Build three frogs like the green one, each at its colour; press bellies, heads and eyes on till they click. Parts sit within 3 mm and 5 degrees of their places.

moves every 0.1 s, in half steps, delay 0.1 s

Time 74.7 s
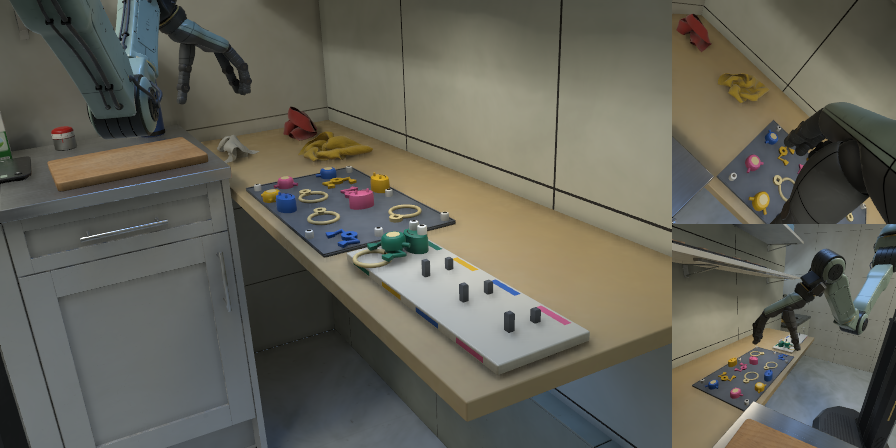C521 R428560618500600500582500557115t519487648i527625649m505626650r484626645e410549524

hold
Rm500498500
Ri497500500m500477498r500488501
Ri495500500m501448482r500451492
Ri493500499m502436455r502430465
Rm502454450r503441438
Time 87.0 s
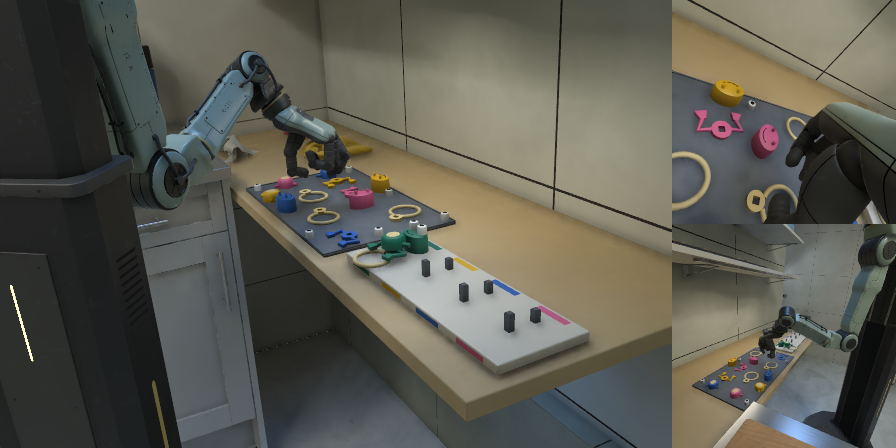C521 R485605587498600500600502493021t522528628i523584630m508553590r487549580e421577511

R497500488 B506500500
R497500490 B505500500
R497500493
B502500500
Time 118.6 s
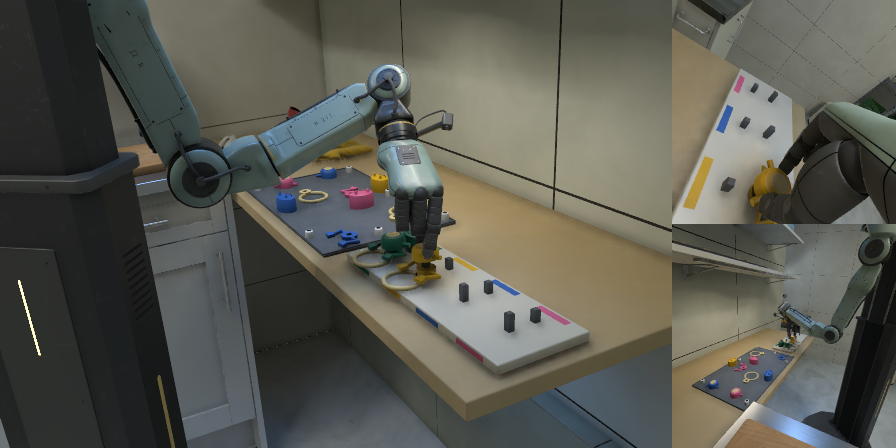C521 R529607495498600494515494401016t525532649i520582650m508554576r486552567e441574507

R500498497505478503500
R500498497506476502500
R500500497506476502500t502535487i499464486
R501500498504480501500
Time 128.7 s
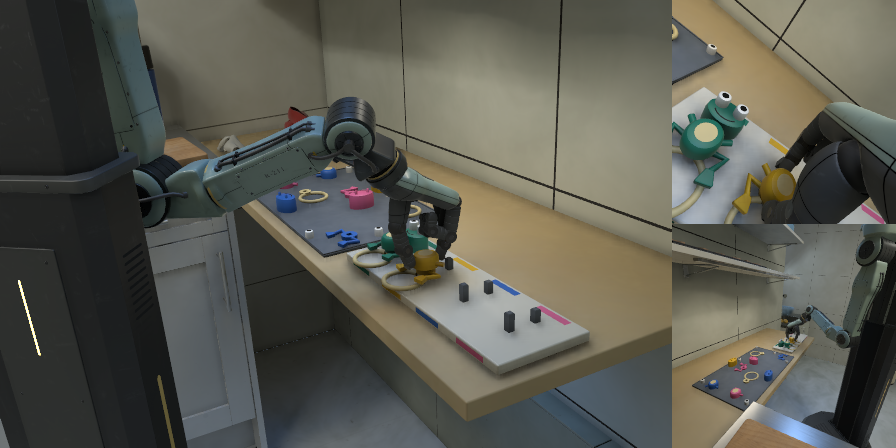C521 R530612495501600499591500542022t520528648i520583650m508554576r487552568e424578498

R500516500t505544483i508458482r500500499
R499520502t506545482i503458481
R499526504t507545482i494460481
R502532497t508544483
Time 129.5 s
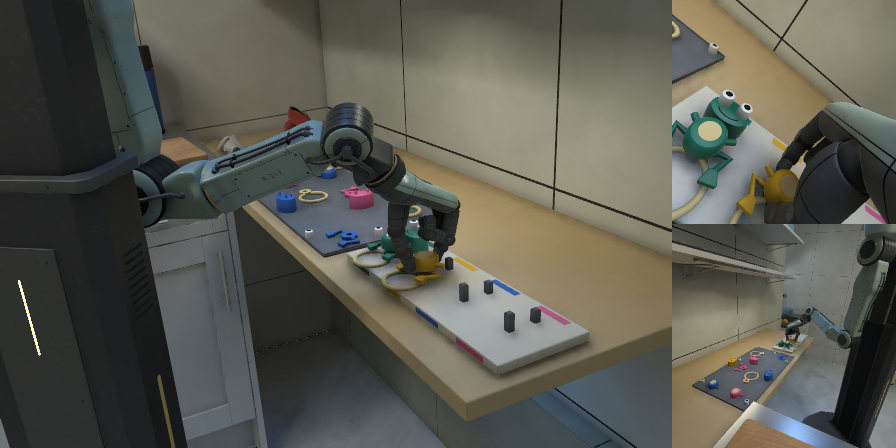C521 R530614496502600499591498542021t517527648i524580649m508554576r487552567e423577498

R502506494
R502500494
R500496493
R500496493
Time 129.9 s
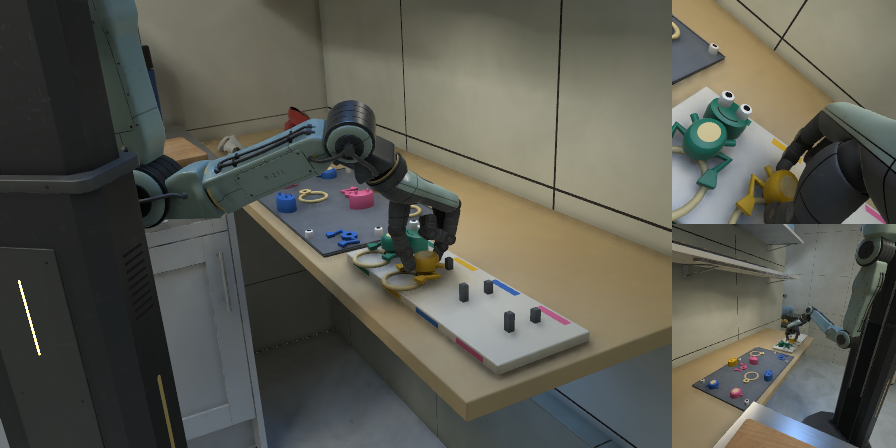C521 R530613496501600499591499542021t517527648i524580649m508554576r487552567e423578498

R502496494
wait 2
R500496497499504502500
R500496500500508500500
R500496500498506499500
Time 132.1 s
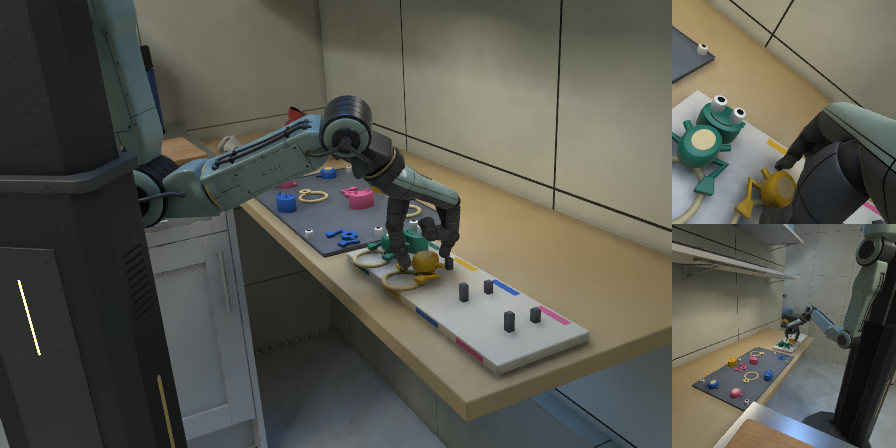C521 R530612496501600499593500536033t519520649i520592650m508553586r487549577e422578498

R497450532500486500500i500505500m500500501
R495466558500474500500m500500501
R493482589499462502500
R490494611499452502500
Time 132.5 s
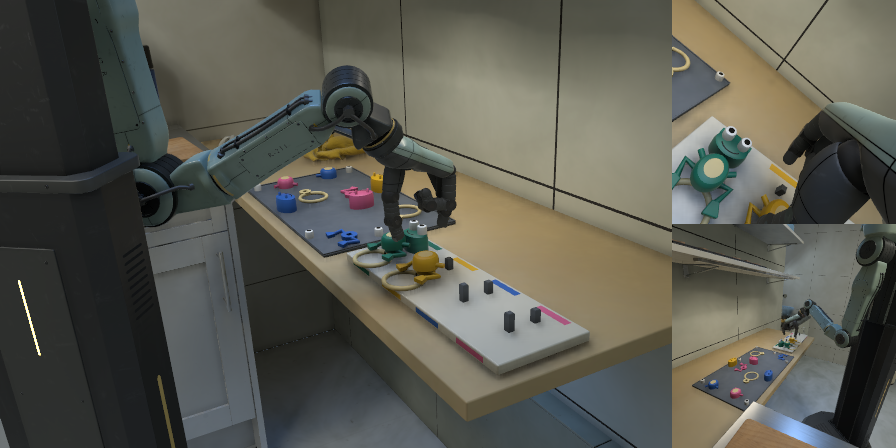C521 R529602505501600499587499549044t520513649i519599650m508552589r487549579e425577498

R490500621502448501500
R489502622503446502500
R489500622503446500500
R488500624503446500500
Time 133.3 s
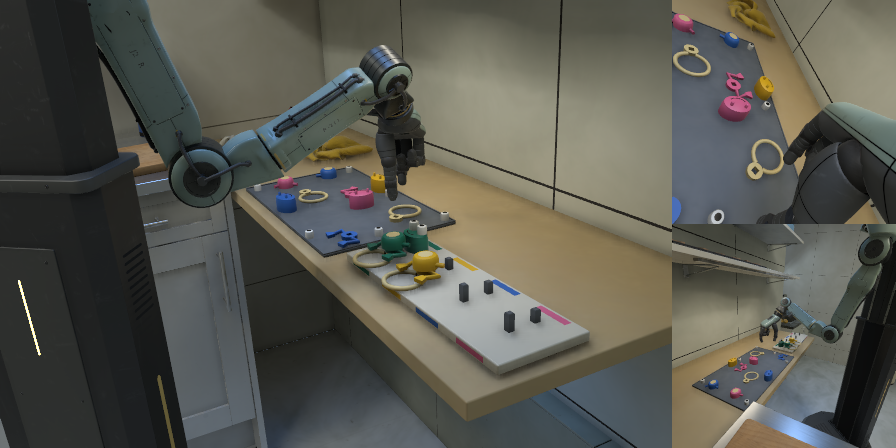C521 R524601556501600499529501596044t520513649i519599650m508552590r487549579e442574506

R490500623502448501500
R490500623503448502500
R489500622504448501500
R488500619503448500500
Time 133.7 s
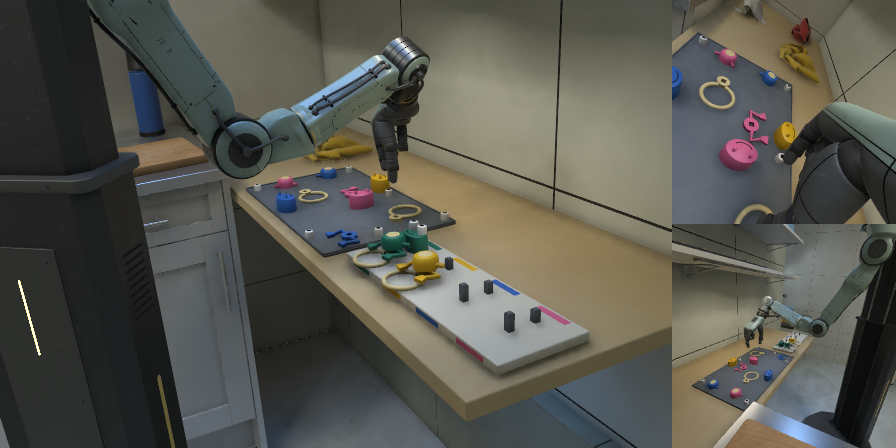C521 R522602587500600499483501599044t520513649i519599650m508552590r487549579e456567519

R491500609502454501500
R493500596502460501500
R492504583503464500500
R493518569503470500500
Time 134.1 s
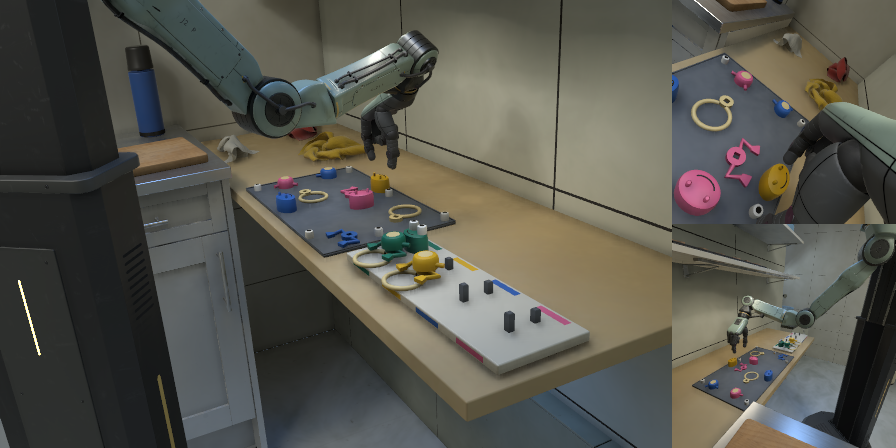C521 R519602610500600499450501587044t520513649i519599650m508552590r487549579e468555536

R497528549501478498500
R499528526
R500520507503498500500
hold
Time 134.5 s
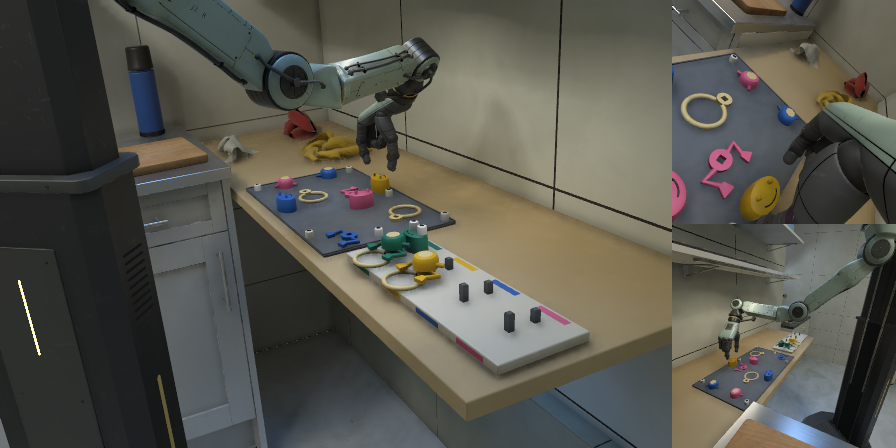C521 R519607619500600499439501579044t520513649i519599650m508552590r487549579e474546545

R500502497500500500500
hold
hold
R499512502
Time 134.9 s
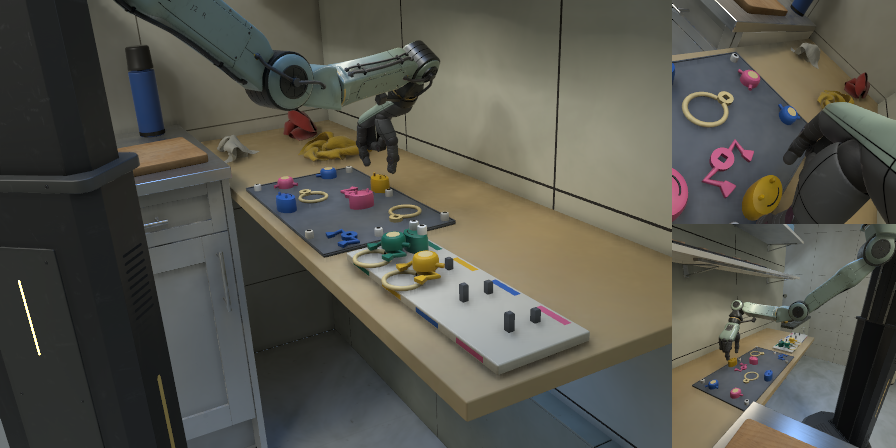C521 R519608619500600500439500579044t520513649i519599650m508552590r487549579e474546545

R500524500
R500532500
R500532500
R500526500
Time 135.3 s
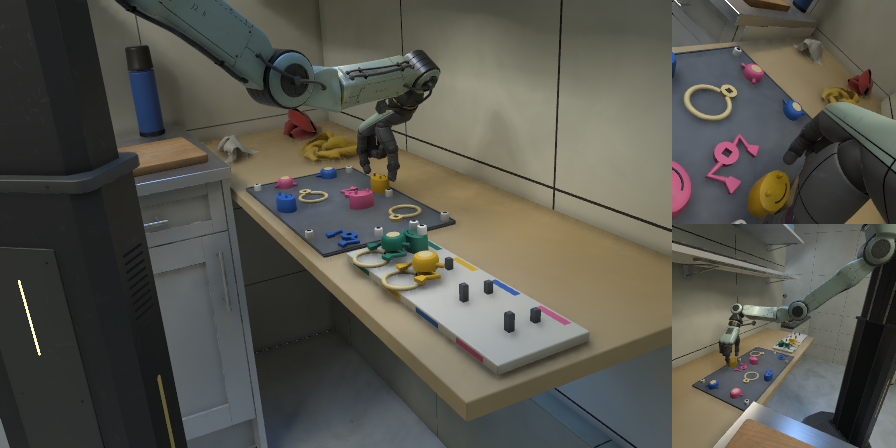C521 R518614619500600499439500579044t520513649i519599650m508552590r487549579e474545546

R500516500t500502500i500498500
R500508500t500506500i500495500
R500504500i500495500
Rt500505500i500495500
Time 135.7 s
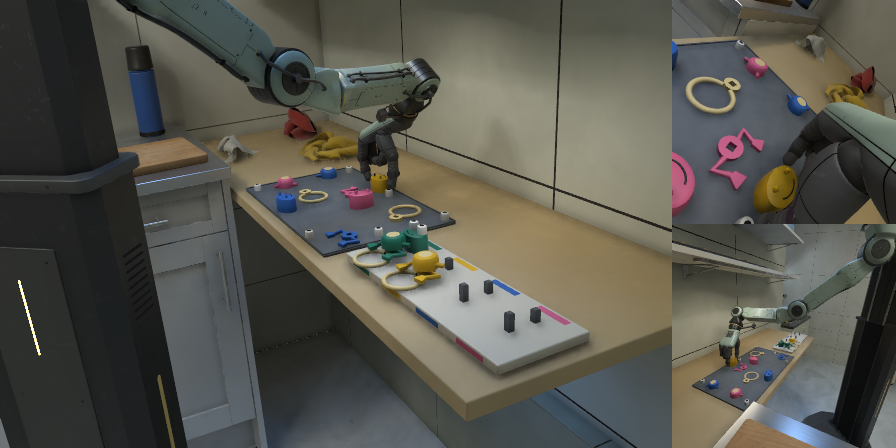C521 R518617619500600500439500579039t520516649i519596650m508552590r487549579e475545546

Rt500504500i500495500
Rt500504500i500495500
Ri500495500
Rt500501500i500498500
Rt500507499i501493499m500500498r500500498
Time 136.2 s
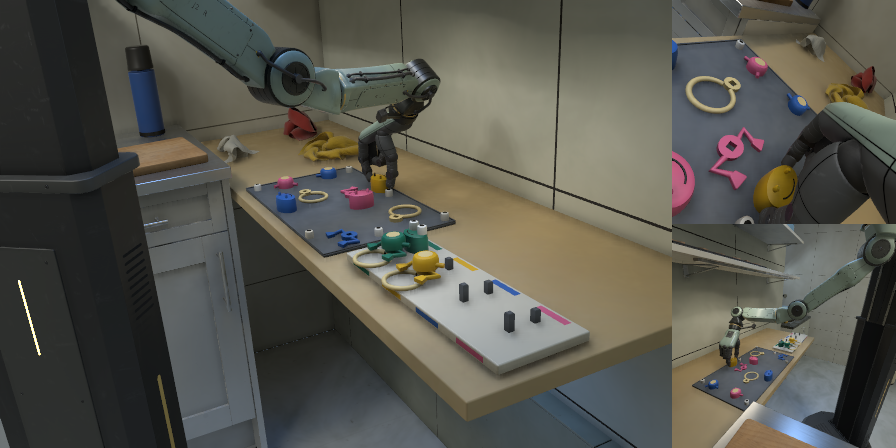C521 R518617619500600500439500579032t519520649i519591650m508552590r487549579e475545546

Rt501513498i502487498m500499496r500500496
R500494500500502500500t501515498i502486498
R500484497500504500500t501516498i502484498m500500496r500500497
R502466487500510500500t501516497m500500496r500500497
R504454473500518500500m500500496r500500497
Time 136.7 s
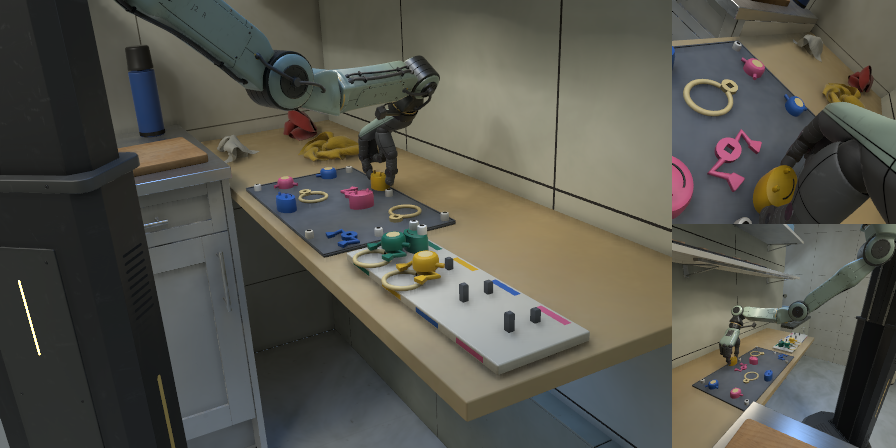C521 R519615618500600500441500581030t520522649i520589650m508552585r487549575e474546545

R506450465502524501500m500500496r500500497
R507456456502532501500i502484497m500500496r500501497
R509460453500536500500
R508462447499540502500m500501497r500501497
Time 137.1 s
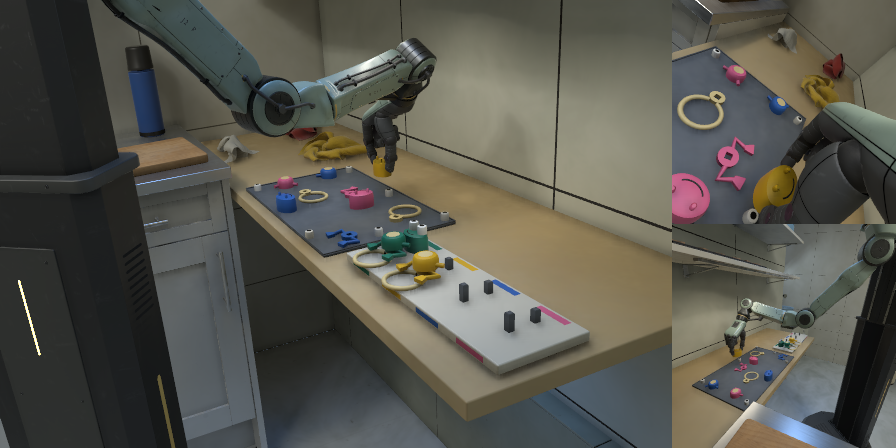C521 R520604610500600501459500591029t520522649i519589650m508552579r487550571e468555537

R511470437499548502500
R512482425499556502500
R515490417499562502500m500501498r499502499
R517496411500568500500
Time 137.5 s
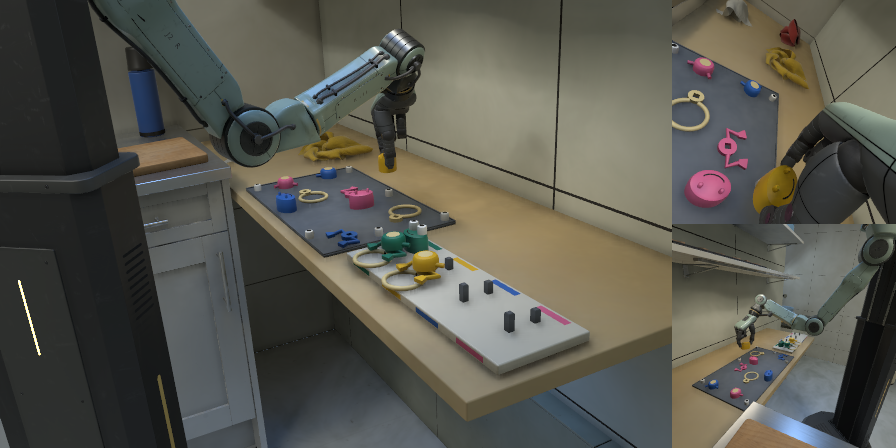C521 R523598595500600500498500600030t520522649i519589650m508553577r487550568e459564525

R518500407498570499500
R516502406497570500500
R516502408497570500500
R516502408498568499500
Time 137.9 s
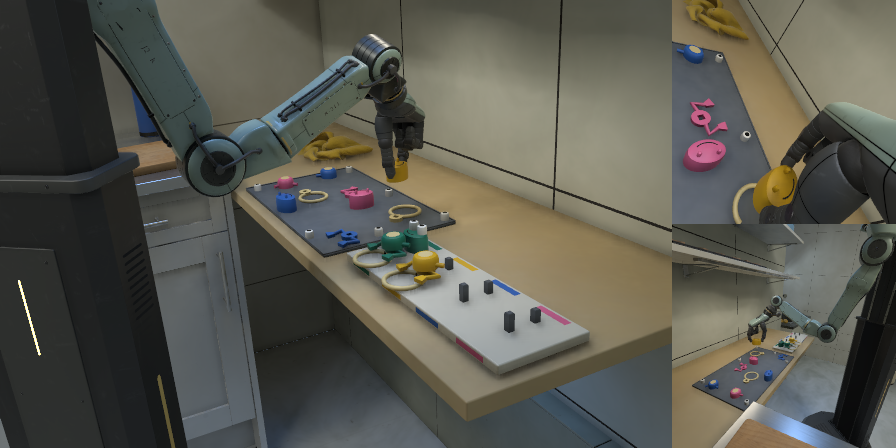C521 R526598577499600501543500590030t520522649i519589650m508554575r486552568e445572514

R518502407498570499500
R516502408497570500500
R518500410497570500500
R519502408498570499500
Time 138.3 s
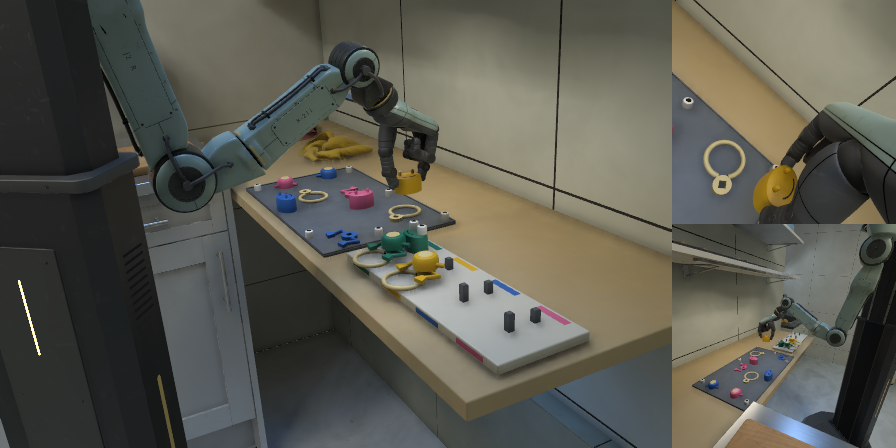C521 R530598554499600501587500550030t520522649i519589650m508554575r486552568e434576507

R518502407498570499500
R516502408497570500500
R516500408497570500500
R518502407497570500500
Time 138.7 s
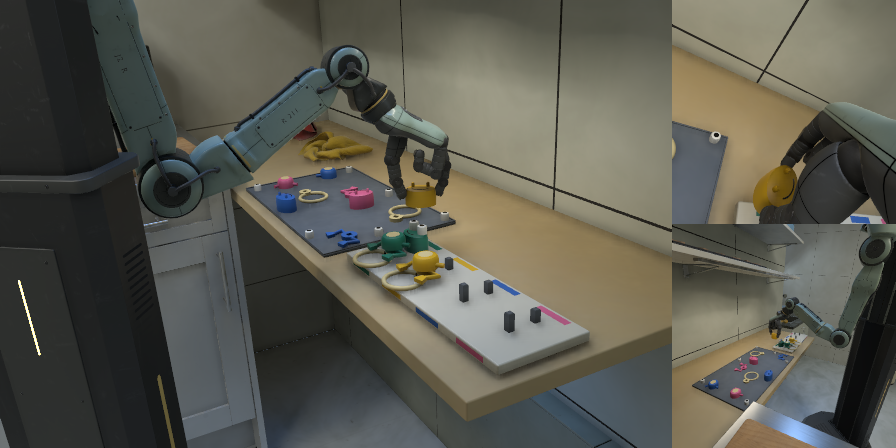C521 R534598536500600502600500504030t520522649i519589650m508554575r486552568e430577505

R519502408497570500500
R519502408497570500500
R517504411496568502500
R516510416496564502500
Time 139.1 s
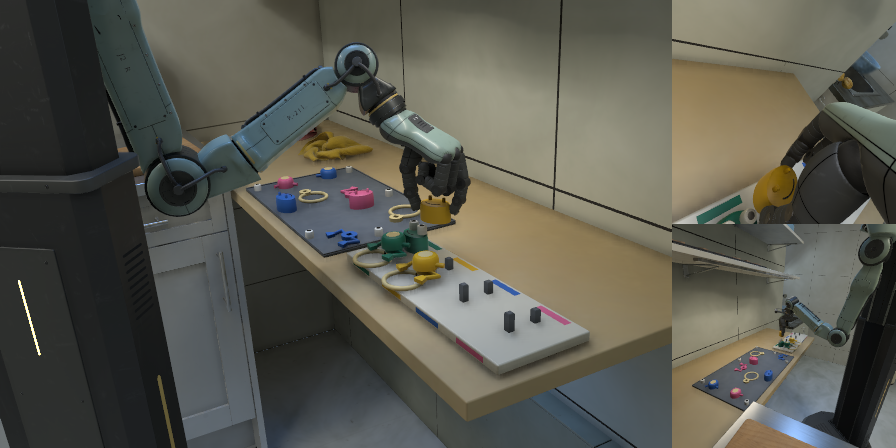C521 R537598516500600502588501452030t520522649i519589650m508554575r486552568e433576504

R514526432497552500500
R509544453497536500500
R504544473497520500500
R501530491
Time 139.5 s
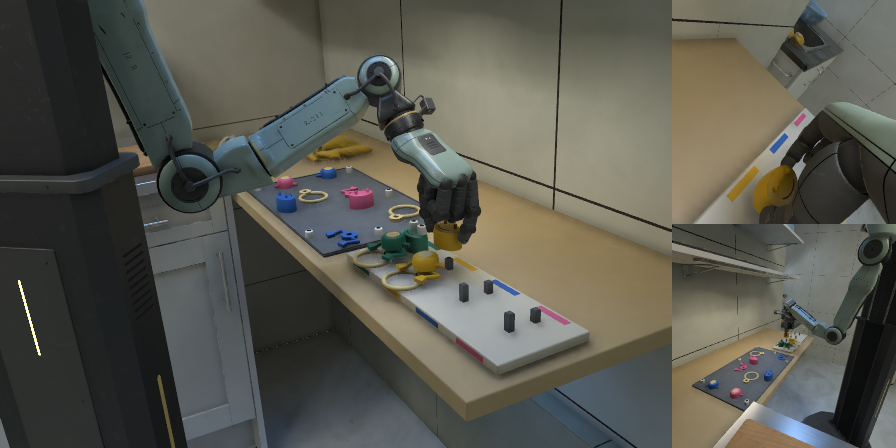C521 R540604501500600501563501422030t520522649i519589650m508554575r486552568e438575504

R500516500500502500500
hold
hold
R500504500497498500500
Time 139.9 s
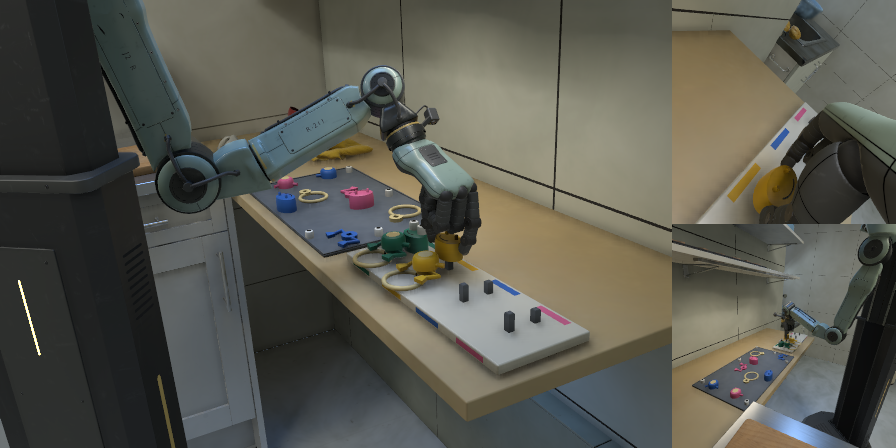C521 R540608499500600501560501420030t520522649i519589650m508554575r486552568e438575504

R500506500
R500508500498500499500
R500508500
R500516500
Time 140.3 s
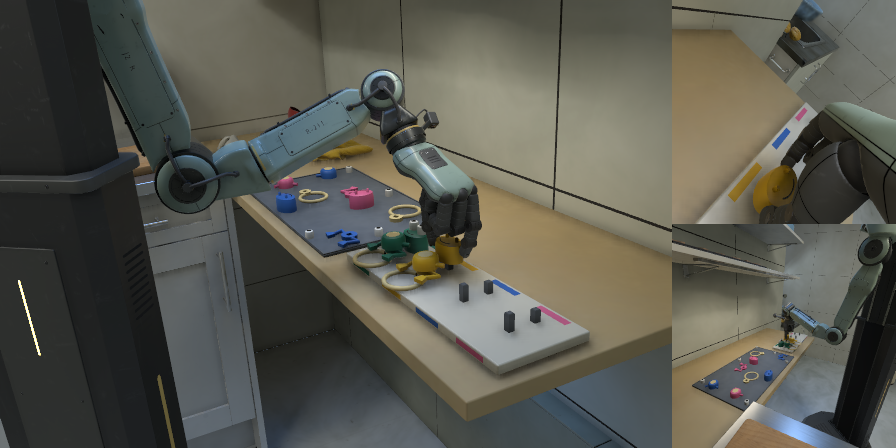C521 R541609499500600500560499420030t520522649i519589650m508554575r486552568e437575504

R498520499
R498516499
hold
hold
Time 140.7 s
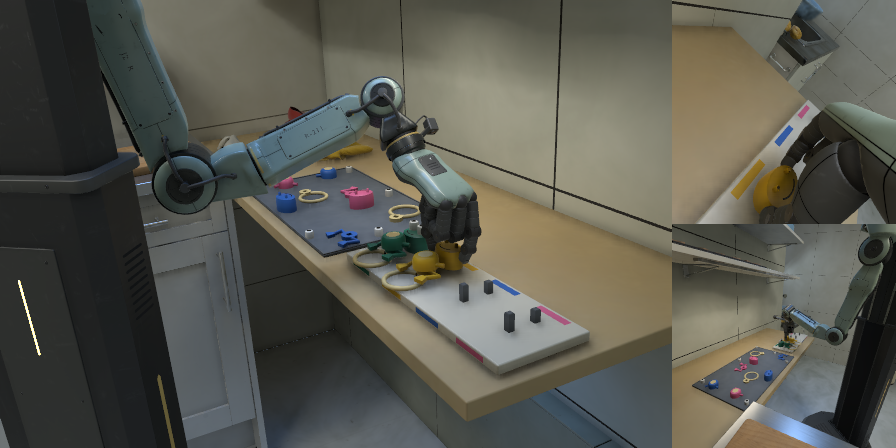C521 R540612499501600499560499420031t520522648i519589650m508554575r486552568e436576504

hold
R500512500t502520496i502481496m500500501
R500522500t503532492i504470492r500499501
R498528499t504539489i506464489r500499500
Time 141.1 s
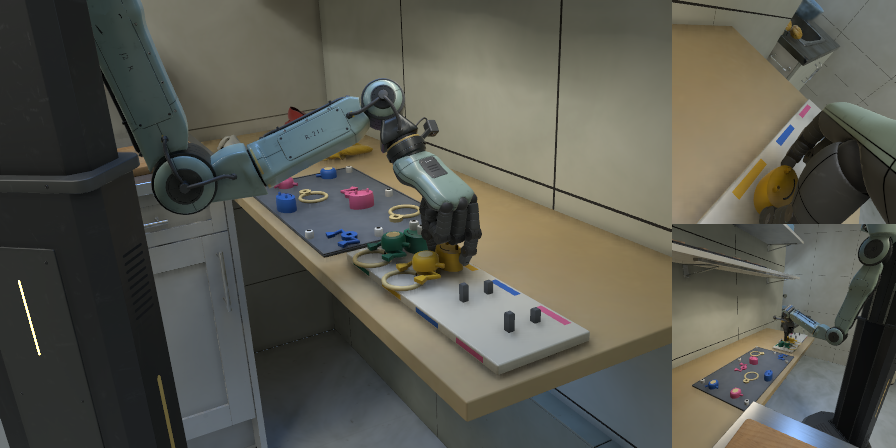C521 R541613499501600499560499420031t519521648i519588650m508554576r486552568e436576504

R498534499
R500542500
R500542500r500501499
R500542500
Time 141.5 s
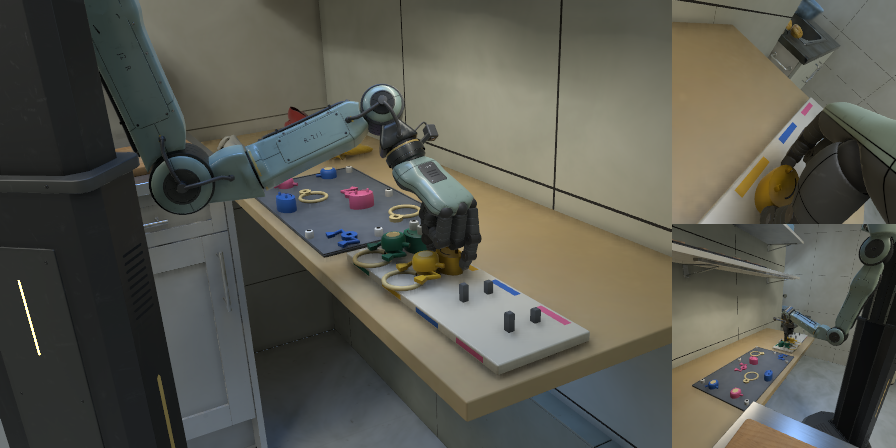C521 R541615499502600500560499420030t519522648i519588649m508554576r486551568e436576504

R500540500
R500526500
R500514500
R500510500
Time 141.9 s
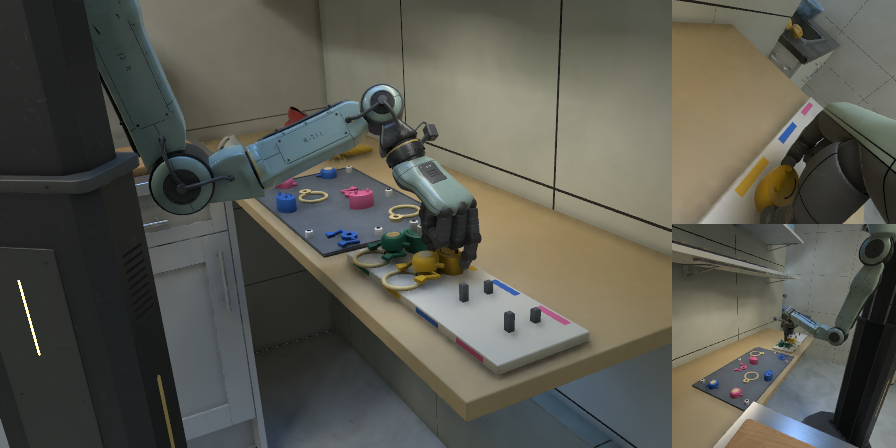C521 R541615499502600500560499420030t519522648i519588649m508554576r486552567e436576504

R500508500
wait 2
R500502500
R500498500
R500496500
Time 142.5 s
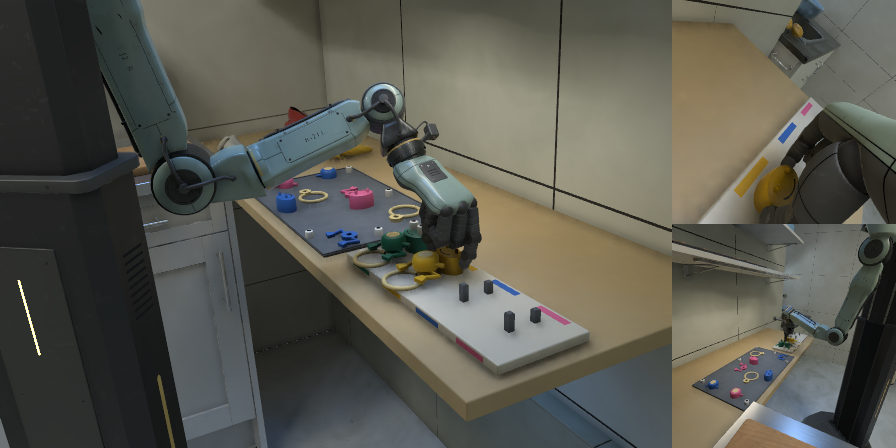C521 R540615499501600500560499420030t519522648i519588650m508554576r486552567e436576504

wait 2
R500500500t502529493i504472493
R500502500t500510499i501490499
R500502500t500499500i500501500
hold
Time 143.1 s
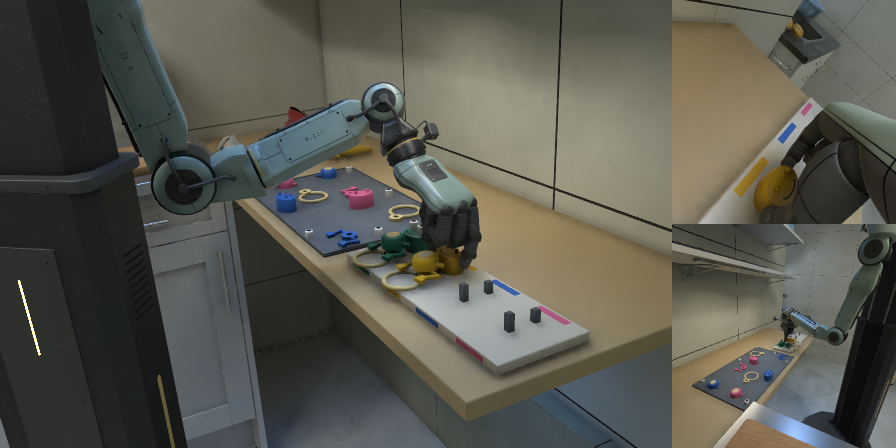C521 R540614499501600500560499420031t519521648i519589650m508554576r486552567e436576504

hold
Rt501500500i501500500
R500502500t500498500i500502500
Rt500493500i500507500m500499504r500498503
Rt500493500i500508500m500499508r501497507
Rt500497500i500504500m500498509r501497508
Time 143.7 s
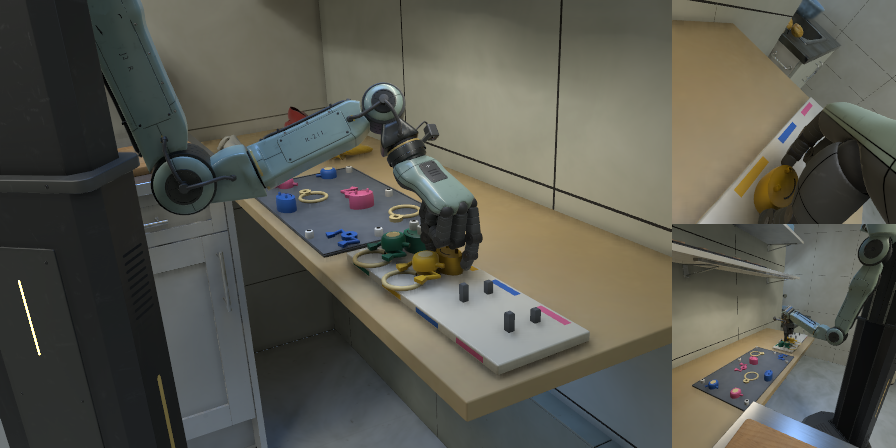C521 R541615499500600499560499420037t519517648i519593650m508553577r486552568e436576504

R500498500m500500507r501498508
R500492500t500502500i500499500m500500505r500499506
R500482500i500499500
R500468500m500500502
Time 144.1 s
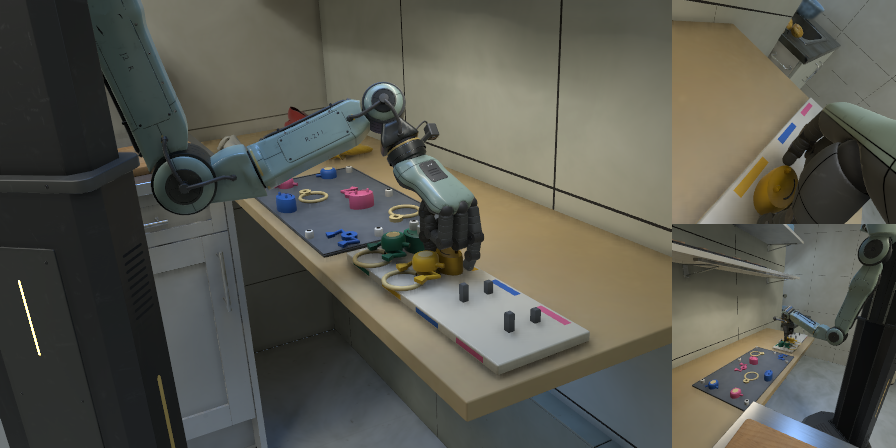C521 R541614499501600499560499420041t519514648i519597650m508552587r487548578e436576504

R500460500
R500462500m500500501
R500472500
R500484500
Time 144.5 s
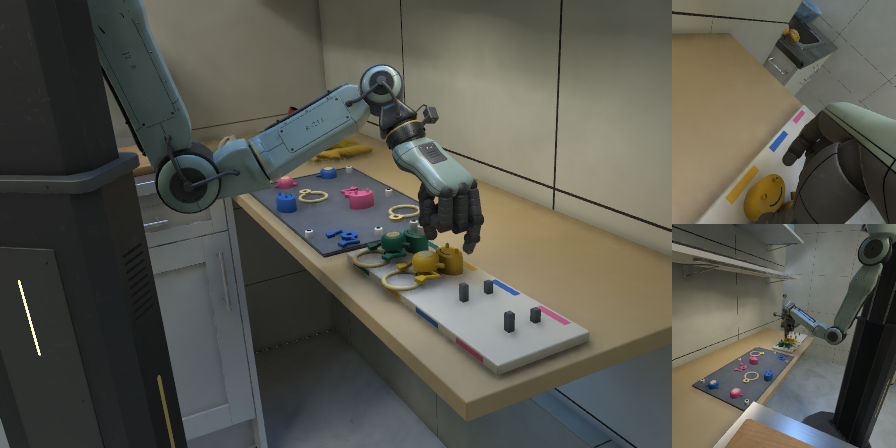C521 R541606499501600499560499420040t519515648i519597650m508552589r487548579e438575504

hold
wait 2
Rt500499500i500501500
Rt500493501i500508501
Rt500483502i500518501
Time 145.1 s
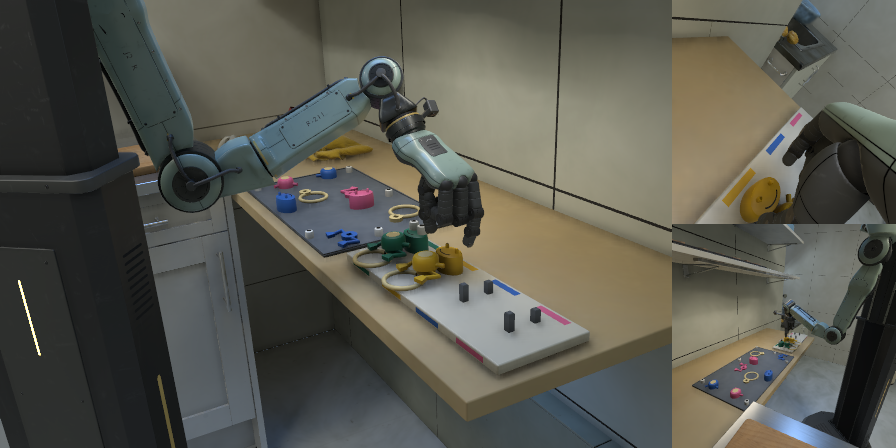C521 R541604499501600499560499420040t519515648i519597650m508552589r487548579e439575505

Rt500477500i500523499
Rt500480497i500519497
hold
hold
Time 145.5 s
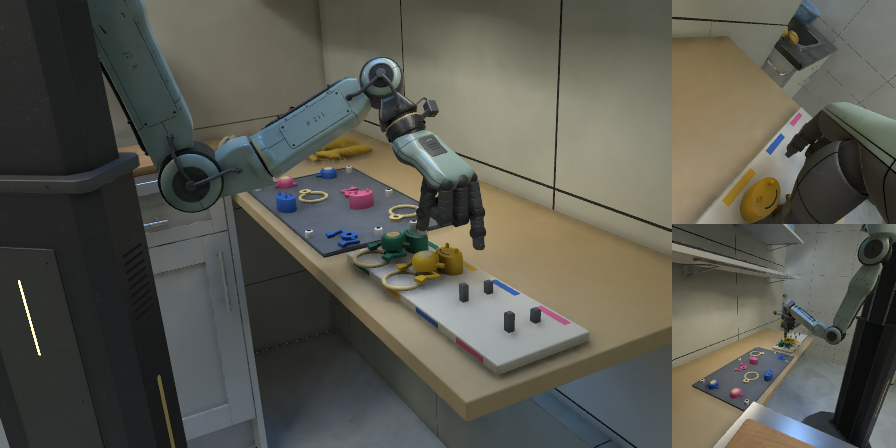C521 R541604499501600499560499420076t519492649i519621649m508552589r487548579e439575505

Rt500498500
hold
Rt500507502i500492502
R497500505500498500500t500511502i500489502
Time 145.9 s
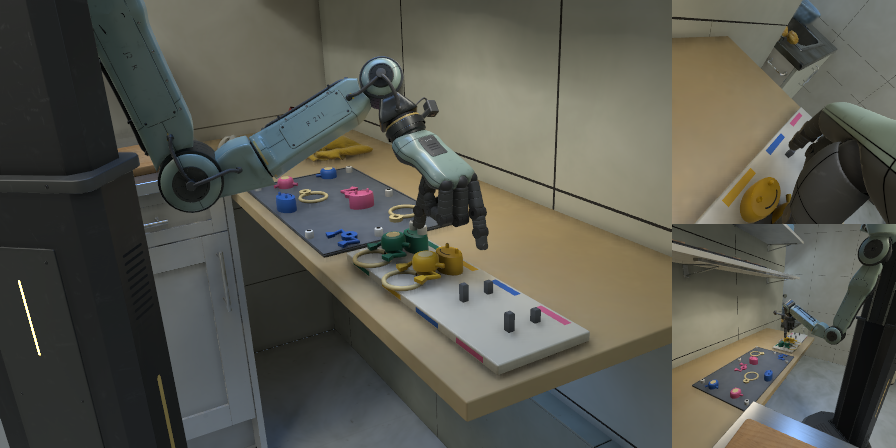C521 R541604499501600499560499420083t519487647i519625648m508552589r487548579e439575505

R492500514500494500500t500513501i500487501
R480500535500488500500t500511500i500489500
R469502557500482500500t500509499i500490500
R459502574500476500500t500509499i500490497
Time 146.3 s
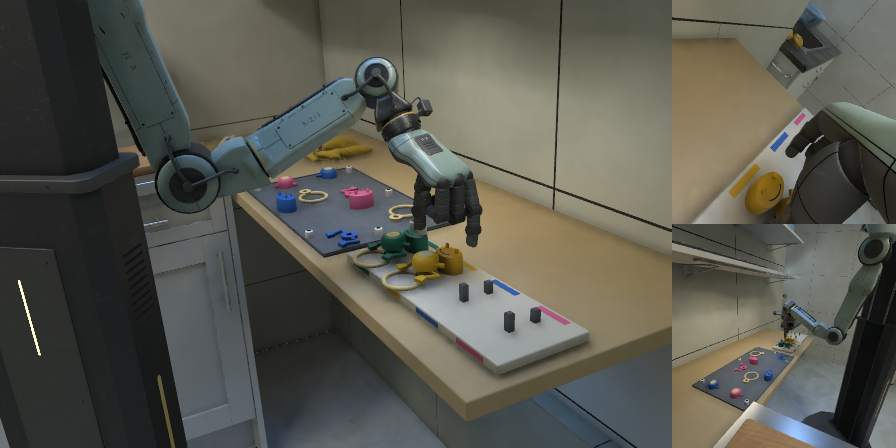C521 R539604503501600499564499423061t519501649i519610650m508552589r487548579e436576505

R453502587502472501500t500508498i500489491
R450502590502470501500t500509492i501490486
R452502591502470501500t501511484i502491484
R452502591502470501500t502510482i502491489
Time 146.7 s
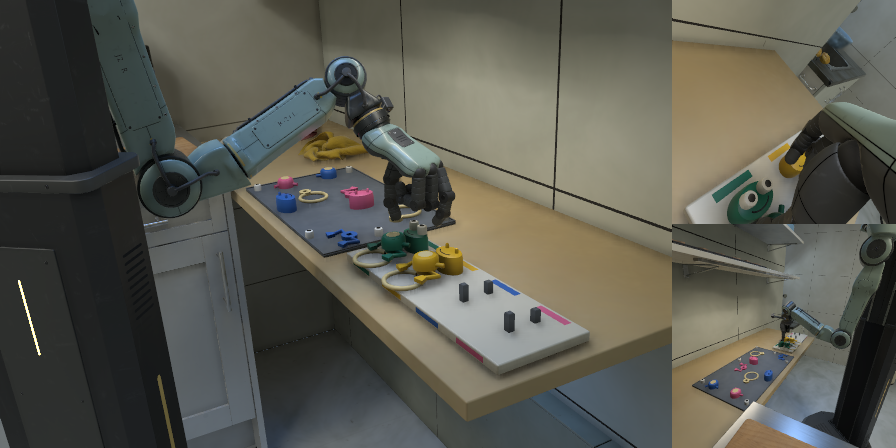C521 R528605521501600499578499438042t520513646i520595641m508552590r487548579e427577505

R452504591502470501500t502508488i501496495
R451502593503470502500t501505495i500497499
R449502592503470502500i500497500
R452502591502470501500
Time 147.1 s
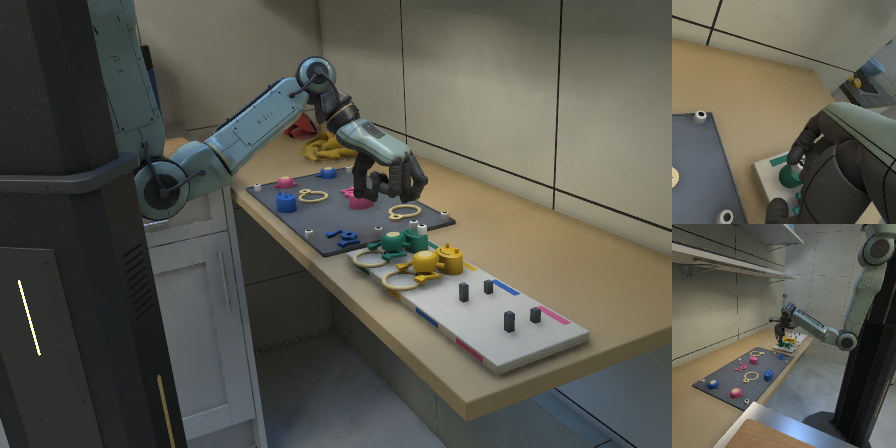C521 R518605542501600499591499457026t522525629i522587630m508552590r487548579e422578504

R452504591502470501500t500501500
R451504593502470504500t500502500
R451502593502470504500t501504499i501496499m500500499r500500499
R452500591502470501500t500501500i500499500m500501500r500500501
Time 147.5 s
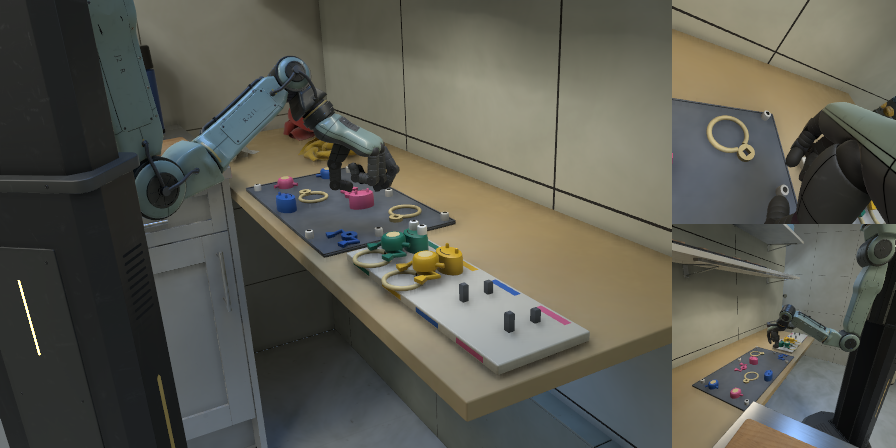C521 R506606562500600499598500479023t522526629i522584630m508552590r487548579e420578505

R452502591502470501500t500503499i500497499m500500499r500501500
R451502593502470501500t500500501i500502500m500500501r500500501
R451502593503470502500
R451500593502470504500i500502501
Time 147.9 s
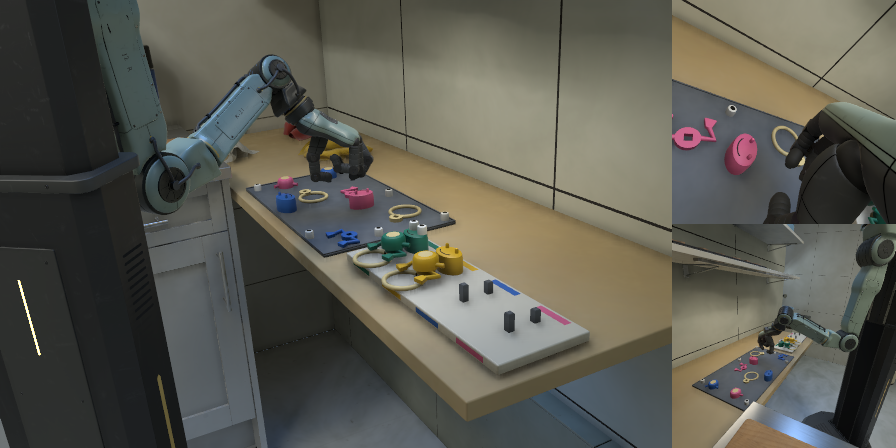C521 R496606582500600499600500502019t522529628i523582630m508553589r487548579e421577509

R452500591500470503500
R453500594502470501500t500500499
R452504591502470501500
R456518586502472501500
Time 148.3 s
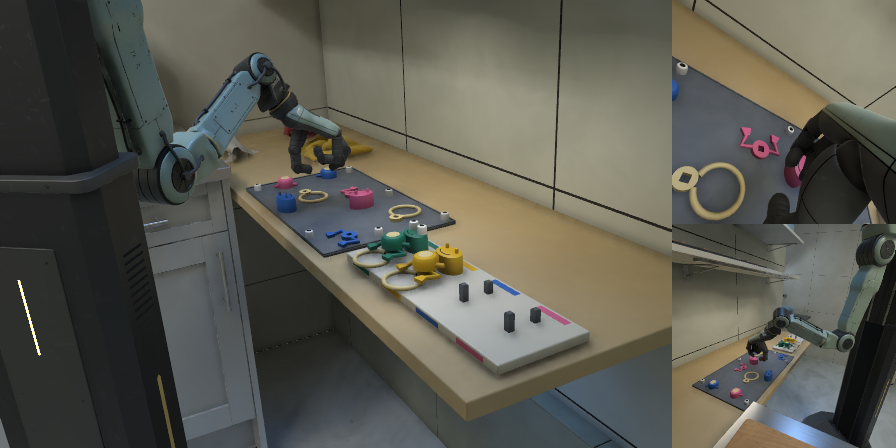C521 R484606603499600499597501525020t522529629i523584631m508552590r487548580e423576517

R459536579502474501500
R469550557502482501500
R483554534503488502500
R494542515
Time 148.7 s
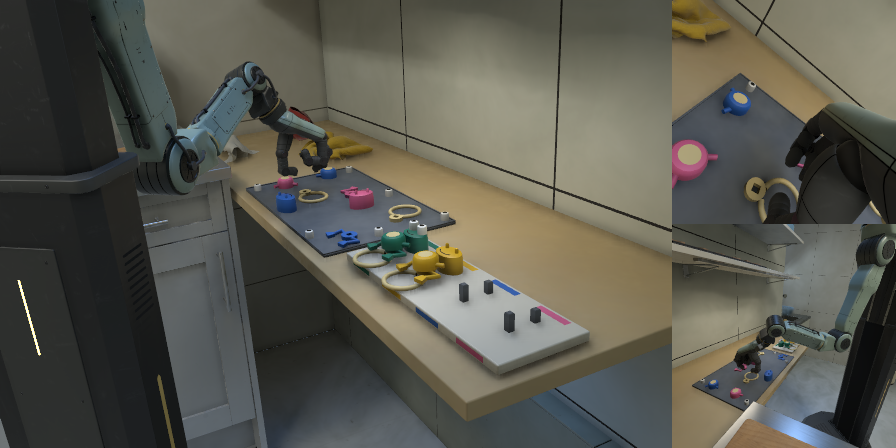C521 R476612618499600498591501541020t522529628i523584631m508552590r487548580e423575524

R499526504
hold
R501504498500500500500
hold
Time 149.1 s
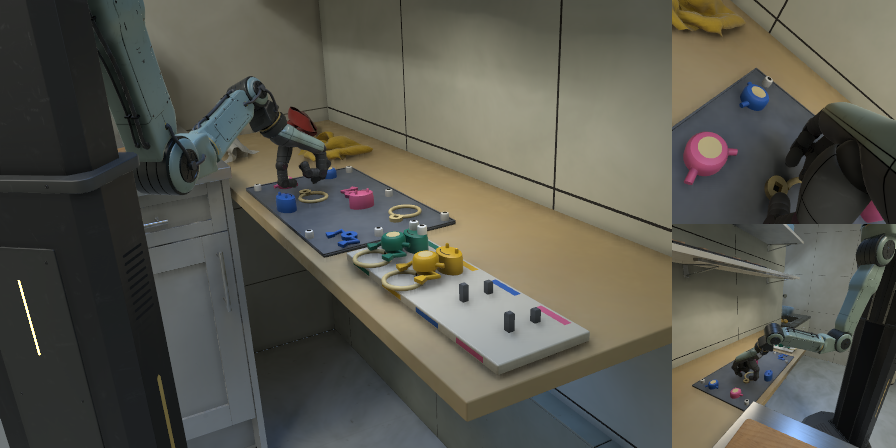C521 R475620621498600499589502545020t522529628i523584631m508552590r487548580e423575523

R500500500
R500502500
R500512500
R498522499
R498524499
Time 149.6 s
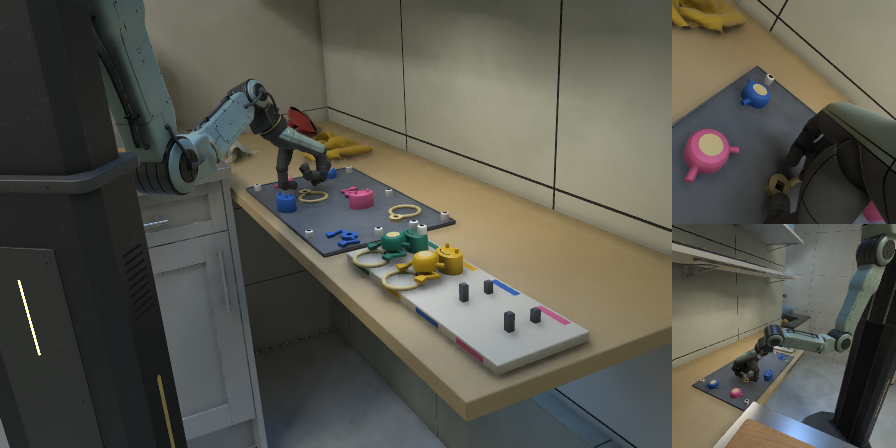C521 R475621621498600499589502545020t522529628i523584631m508552590r487548580e423575523

R500522500t500501501i500498500
R500514500t500504501i500495500
R500506500
Rt500504500i501495501
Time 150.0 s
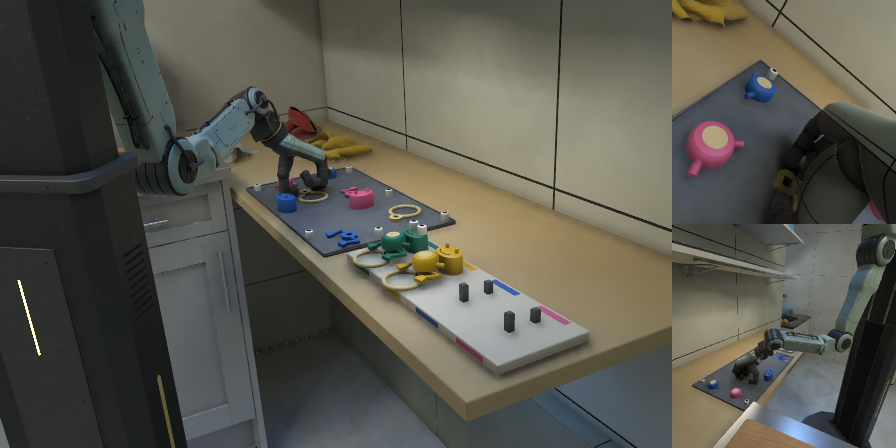C521 R475625621499600499590502545018t522530629i523583630m508552590r487548580e423575523

R498506499i501495500
hold
Rt500502499i500495500
Rt500498500i500498501
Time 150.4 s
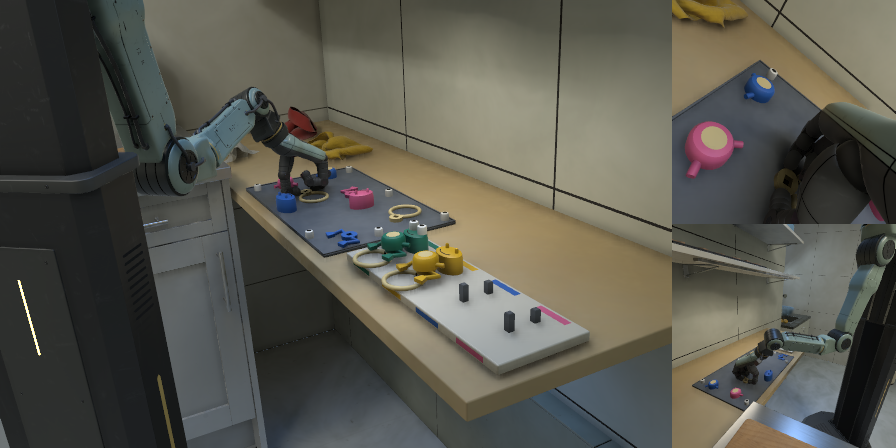C521 R475625621499600500590501544012t522534629i524578630m508552590r487548580e423575523

Rt500501499i500497499m500500499r500500499
Rt501506497i501494497m500499496r500500496
R497500498t501510496i502491496
R499488494m500500496r500500496
R507468483500506500500t501510497i502491497m500500496r500500497
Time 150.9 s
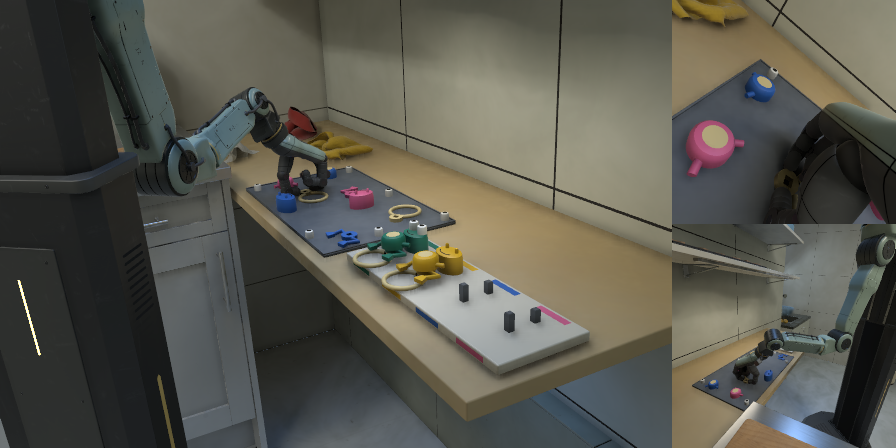C521 R475625621498600499590502545010t523535628i524576629m508552587r487548577e423575523

R517450466500512500500i501490497m500500496r500500497
R529442439500518500500i501490496m500500496r500500497
R537440418500524500500m500500496r500501497
R540450406500528500500
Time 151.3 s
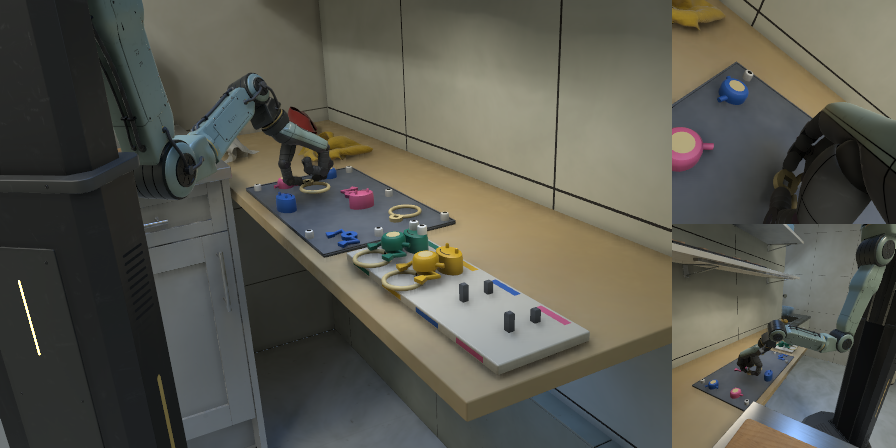C521 R478616613498600500593501537010t523535629i524576631m508552582r487548573e422576519

R543464403498530499500m500500496r500501497
R544482401497532500500
R544496401497532500500
R544500401498532499500m500502499r500501498
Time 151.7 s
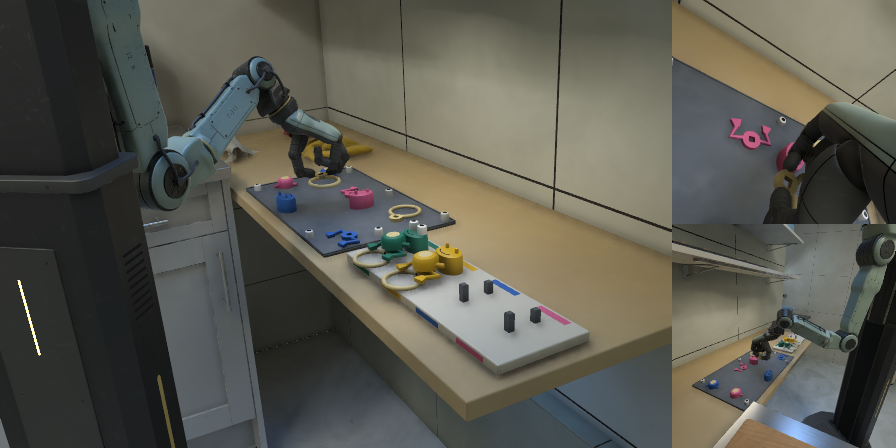C521 R487607592498600501599502515010t523535629i524576630m508552577r487549569e421577510

R544500401498530499500
R544502401498530499500
R544502401498532499500r500502499
R545500402497532500500
